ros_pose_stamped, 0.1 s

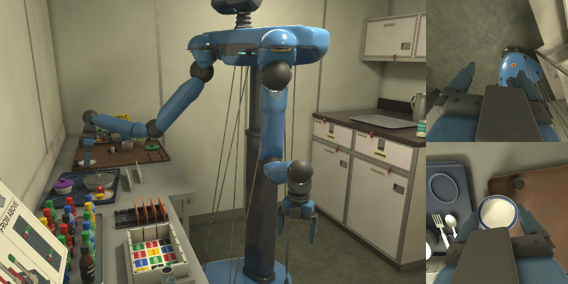R 522 -603 926, 16 -6 -98, -36 -93 0, 87. L 246 453 866, 0 0 -100, 34 -94 0, 94. Base. Camera 1083 988 1445, -64 -72 -26, -75 67 -1
right_pose: {position: {x: 0.5215, y: -0.6034, z: 0.9262}, orientation: {x: 0.979, y: -0.181, z: 0.087, w: 0.016}}
right_gripper: {position: 0.0867}
left_pose: {position: {x: 0.2463, y: 0.4529, z: 0.8656}, orientation: {x: 0.985, y: 0.174, z: -0.001, w: 0.000}}
left_gripper: {position: 0.0940}
base: {forward: 0.0000, left: 0.0000, turn_left: 0.000}

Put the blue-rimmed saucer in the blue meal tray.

right_pose: {position: {x: 0.5634, y: -0.5652, z: 0.9280}, orientation: {x: 0.992, y: -0.089, z: 0.088, w: 0.008}}
right_gripper: {position: 0.0828}
left_pose: {position: {x: 0.2463, y: 0.4530, z: 0.8655}, orientation: {x: 0.985, y: 0.174, z: -0.001, w: 0.001}}
base: {forward: -0.0001, left: 0.0002, turn_left: 0.000}
